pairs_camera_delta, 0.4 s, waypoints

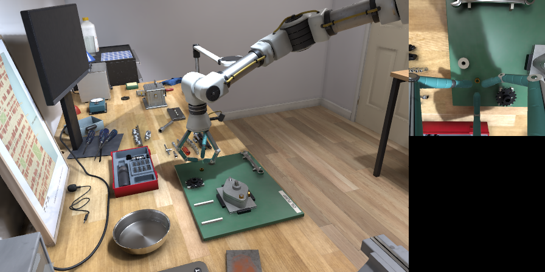R -9 104 1108, 6 90 43, -22 43 -87, 23, tips 0 -18 168, 15 9 168, -15 9 167. Base. Camera 605, -5 -90 -43

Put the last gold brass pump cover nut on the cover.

position x=+2 y=+38 z=+17 rotation rx=-0.2 ry=-3.8 rz=-1.4 grip=-1 thumb thumb_x=+0 thumb_y=+0 thumb_z=+0 index index_x=+0 index_y=+0 index_z=+0 middle middle_x=+0 middle_y=+0 middle_z=+0
